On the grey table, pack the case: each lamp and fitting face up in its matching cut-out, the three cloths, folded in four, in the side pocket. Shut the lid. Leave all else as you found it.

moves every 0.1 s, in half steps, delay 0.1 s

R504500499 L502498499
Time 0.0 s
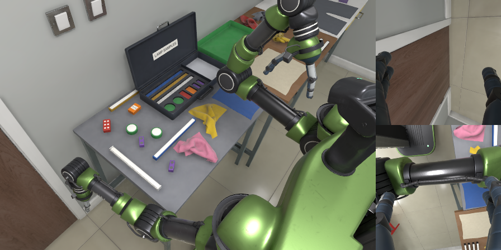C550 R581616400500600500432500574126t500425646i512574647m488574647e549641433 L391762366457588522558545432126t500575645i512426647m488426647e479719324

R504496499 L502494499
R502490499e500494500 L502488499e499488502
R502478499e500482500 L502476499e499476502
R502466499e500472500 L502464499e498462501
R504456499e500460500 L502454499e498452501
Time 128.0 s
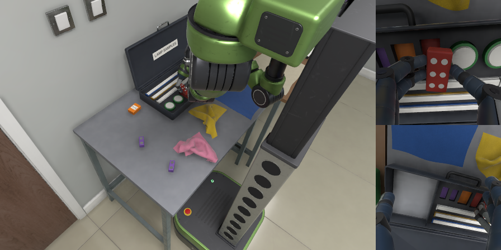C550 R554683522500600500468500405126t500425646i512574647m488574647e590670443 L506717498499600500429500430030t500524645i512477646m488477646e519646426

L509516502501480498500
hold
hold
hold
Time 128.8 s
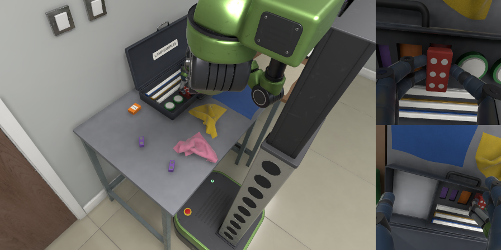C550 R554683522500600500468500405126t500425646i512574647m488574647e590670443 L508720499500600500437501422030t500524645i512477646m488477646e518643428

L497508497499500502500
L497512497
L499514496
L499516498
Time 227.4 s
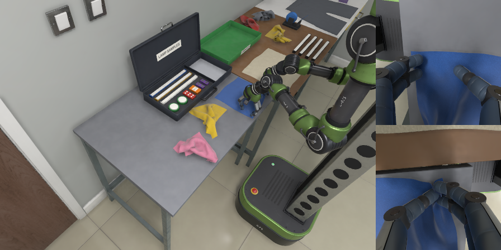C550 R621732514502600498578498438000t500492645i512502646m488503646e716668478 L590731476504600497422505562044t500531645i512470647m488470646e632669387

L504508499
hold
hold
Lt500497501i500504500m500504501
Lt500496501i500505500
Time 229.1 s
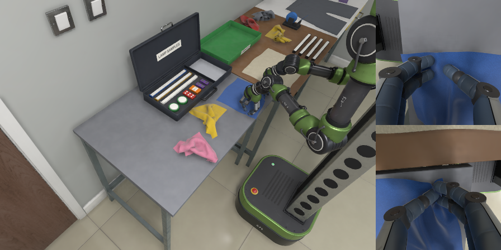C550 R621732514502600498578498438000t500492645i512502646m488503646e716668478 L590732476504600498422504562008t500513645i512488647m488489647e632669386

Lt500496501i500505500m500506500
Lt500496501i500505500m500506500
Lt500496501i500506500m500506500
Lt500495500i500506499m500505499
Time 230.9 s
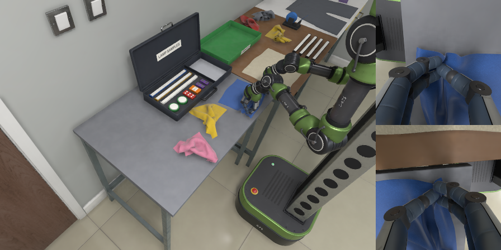C550 R621729515503600498578497438000t500492645i512502646m488503646e715668478 L589729476504600497422504562000t500506645i512497646m488498647e632669386

R493450506 L492450502
R493448506 L493448504
R495456504 L495456504
R497468503 L497466503
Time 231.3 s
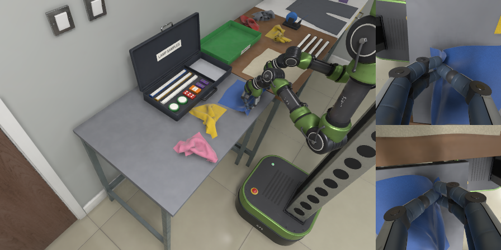C550 R620720516503600498578497438000t500492645i512502646m488503646e714669479 L588720476503600498422504562000t500506645i512497646m488498647e632669387

R498482501
R500492500
hold
hold
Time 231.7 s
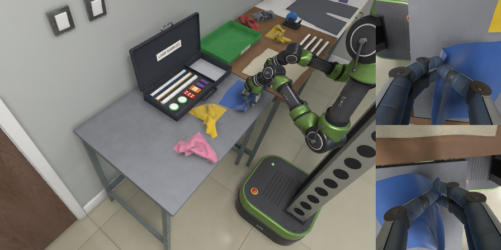C550 R619718516503600498578497438000t500492645i512502646m488503646e713669479 L588718477503600497422504562000t500506645i512497646m488498647e632669387

hold
R501490498 L501490498
R501476498 L501476498
R502456499 L501456498
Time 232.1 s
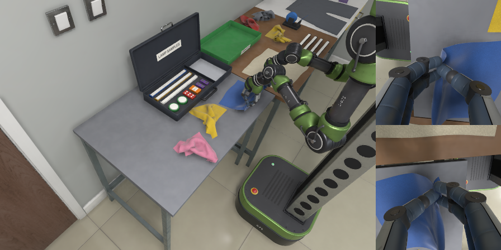C550 R619717516503600498578497438000t500492645i512502646m488503646e713669479 L588717477503600497422504562000t500506645i512497646m488498647e632669388

R502440499 L502440499501500502500
R500428500 L502428499
R499422498 L502422499
R501420498 L501420498
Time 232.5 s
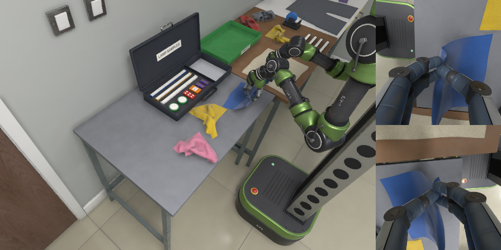C550 R619705516502600498578497438000t500492645i512502646m488503646e711669479 L588705477502600498422503563000t500506645i512497646m488498647e631670389

R503422497 L503422497
R503426497 L503426497
R503428497 L505430496500500500500
R503432497 L505432496
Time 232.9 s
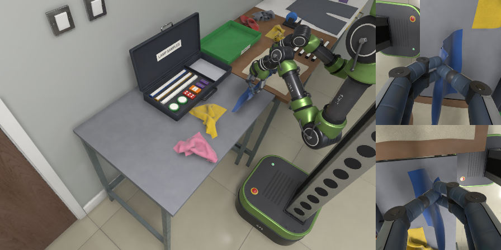C550 R619692516502600498578497438000t500492645i512502646m488503646e707670481 L588692476502600498422503562000t500506645i512497646m488498647e630670393

R505434496 L505432496
R505436496 L505434494
R505440496 L505440494
R503450497 L503452497
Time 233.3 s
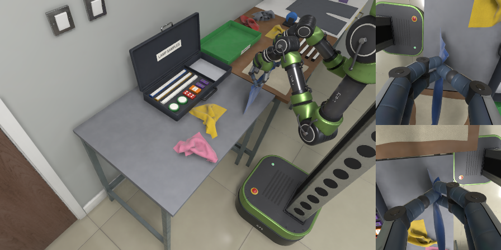C550 R620681516502600498578497438000t500492645i512502646m488503646e702670482 L589681476502600498422503562000t500506645i512497646m488498647e628670398

R503466497 L503466497
R501480498
L501492498
hold
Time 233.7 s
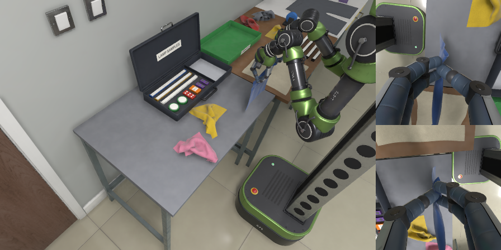C550 R620677516503600498578497438000t500492645i512502646m488503646e699670483 L589677476502600498422503562000t500506645i512497646m488498647e627670400

hold
hold
hold
hold
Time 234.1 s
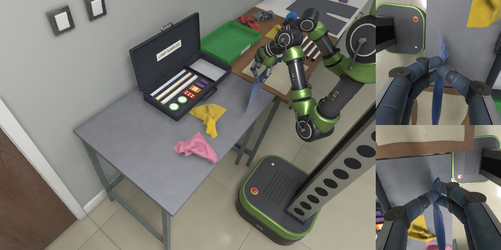C550 R620677516503600498578497438000t500492645i512502646m488503646e699670483 L589677476503600498422503562000t500506645i512497646m488498647e627670400

hold
hold
hold
hold
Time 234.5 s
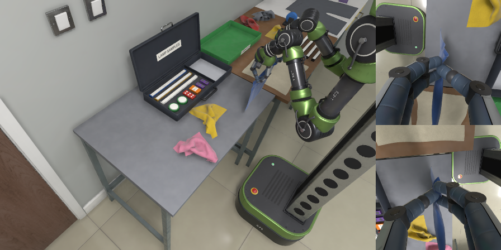C550 R620677516503600498578497438000t500492645i512502646m488503646e699670483 L589677476503600498422503562000t500506645i512497646m488498647e627670400

hold
hold
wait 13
R504500499 L504504499
R505500496 L506510498
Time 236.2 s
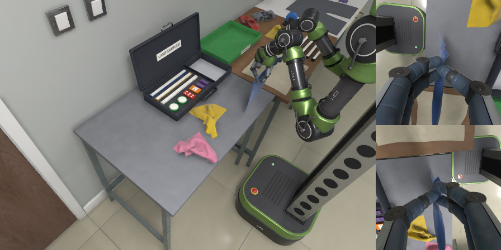C550 R620677516503600498578497438000t500492645i512502646m488503646e699670483 L589677476503600498422503562000t500506645i512497646m488498647e627670400

R507500496 L510522497
R508500493498502501500 L512530497
R510502493 L512536497
R510502493 L512536497
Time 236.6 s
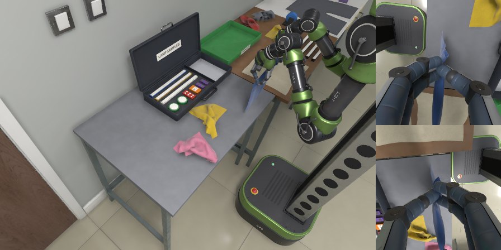C550 R621677515503600497578496437000t500492645i512502646m488503646e701670483 L590682476503600498422503562000t500506645i512497646m488498647e628670397

R509502495 L510530497
R507500496 L508522498500498500500
hold
hold
